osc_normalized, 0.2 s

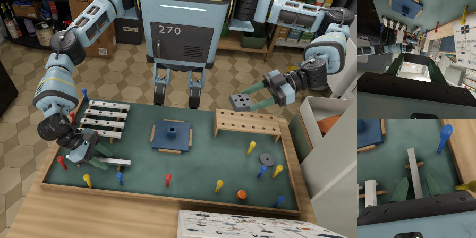R 624 -211 879, 1 64 -77, 100 0 0, 42. L 486 243 1105, 28 -87 -41, 95 30 1, 57. Base. Camera 1061 30 1630, -66 -1 -75, -8 99 7

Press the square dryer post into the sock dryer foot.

[0.000, 0.023, -0.030, 0.005, -0.004, 0.001, 0.24, 0.000, 0.000, 0.000, 0.000, 0.000, 0.000, 0.19, 0.000, 0.000, 0.000]
